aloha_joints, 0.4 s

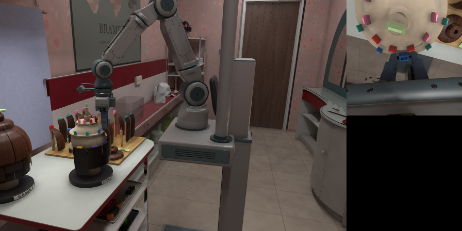R joints -23 17 14 124 -7 40 23, 389 227 1033, 1 0 -100, 31 -95 0, 25. Torso joints 597. Base. Camera -76 1142 1355, 19 -94 -27, -98 -20 2
[-0.394, 0.297, 0.243, 2.156, -0.118, 0.693, 0.405, 0.23, 0.597, 0.000, 0.000, 0.000]

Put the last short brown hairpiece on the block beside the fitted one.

[-0.380, 0.243, 0.251, 2.173, -0.098, 0.726, 0.384, 0.23, 0.597, 0.000, 0.000, 0.000]
